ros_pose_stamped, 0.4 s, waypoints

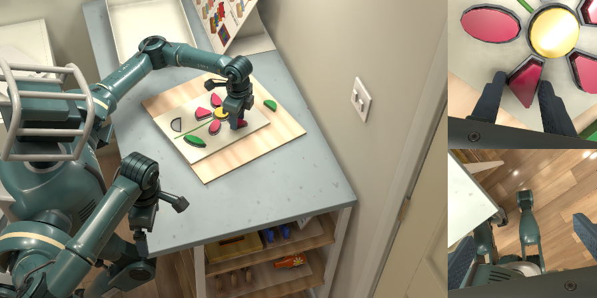R 311 -164 1113, 0 0 -100, 0 -100 0, 110. L 456 378 898, 0 0 -100, 32 95 0, 38. Base. Camera 564 -924 2321, -7 64 -77, 99 11 0
right_pose: {position: {x: 0.3115, y: -0.1640, z: 1.1131}, orientation: {x: -1.000, y: 0.000, z: 0.000, w: 0.000}}
right_gripper: {position: 0.1100}
left_pose: {position: {x: 0.4564, y: 0.3779, z: 0.8983}, orientation: {x: -0.162, y: -0.987, z: -0.001, w: 0.002}}
left_gripper: {position: 0.0384}
base: {forward: 0.0000, left: 0.0000, turn_left: 0.000}

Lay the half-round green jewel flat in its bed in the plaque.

right_pose: {position: {x: 0.3114, y: -0.1640, z: 1.1132}, orientation: {x: -1.000, y: 0.000, z: 0.000, w: 0.001}}
left_pose: {position: {x: 0.4754, y: 0.3965, z: 0.9292}, orientation: {x: -0.162, y: -0.987, z: -0.001, w: 0.001}}
left_gripper: {position: 0.0454}
base: {forward: 0.0000, left: 0.0001, turn_left: 0.000}
